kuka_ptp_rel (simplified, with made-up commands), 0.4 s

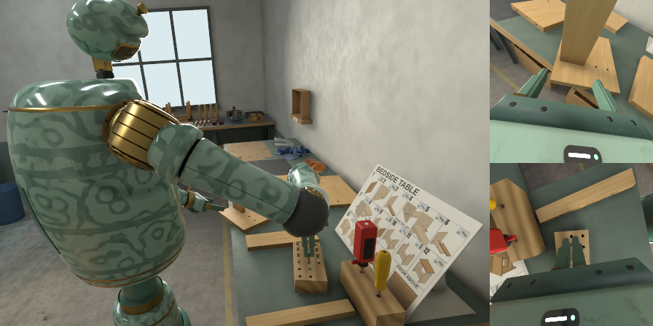R joints 54 37 -72 88 108 -135 43, 407 -280 941, -24 -32 -92, -82 58 1, 6. L joints 39 50 -102 113 -12 -84 -43, 388 223 903, 88 0 -48, 0 -100 0, 86. Torso joints 462. Base. Camera -90 -726 1443, 53 78 -32, 81 -58 -7

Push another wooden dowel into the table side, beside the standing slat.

R: PTP_REL {A1 -3.15, A2 -4.70, A3 3.70, A4 4.80, A5 -10.51, A6 0.64, A7 -21.97}
R: GRIP(0.0)
L: PTP_REL {A1 -0.04, A2 -0.06, A3 -0.01, A4 -0.08, A5 -0.04, A6 -0.01, A7 0.04}
